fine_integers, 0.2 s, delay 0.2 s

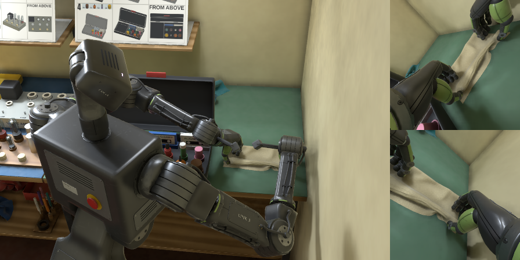R 569 -263 838, 10 3 -99, 93 36 10, 33, tips 16 22 124, 21 70 125, 4 71 125, -12 71 122, -27 73 109. L 502 -94 838, 10 -1 -100, -99 9 -10, 33, tips 15 -22 124, 21 -70 125, 4 -70 125, -13 -71 122, -28 -73 110. Base. Camera -544 -718 1953, 62 46 -63, 57 -82 -4
56868,-26263,83751,17331,25384,1226,3328,1550,2215,12417,2114,7034,12538,388,7053,12525,-1247,7117,12200,-2730,7297,10936,50239,-9368,83789,-20756,22703,-1157,3287,1518,-2224,12402,2103,-7020,12510,377,-7002,12528,-1262,-7052,12153,-2756,-7254,10963,0,0,0

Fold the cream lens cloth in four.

56770,-26331,83516,17336,25393,1215,3665,1444,1918,12456,2111,7076,12536,391,7074,12521,-1244,7124,12197,-2703,7248,10937,49334,-9409,83658,-20762,22702,-1174,2712,1521,-2316,12378,2101,-7017,12491,379,-7022,12509,-1263,-7098,12157,-2767,-7297,10967,-5,6,1
